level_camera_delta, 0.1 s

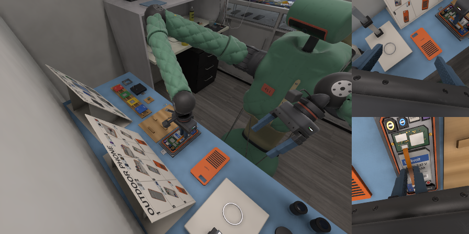R 15 621 432, 0 100 0, -68 0 74, 15. L 251 416 263, -65 73 -19, 6 30 95, 110. Base. Camera 1483, -3 75 66, 100 4 0

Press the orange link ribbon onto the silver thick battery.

R500499500500500500497 L500500500500500500500 B500500500
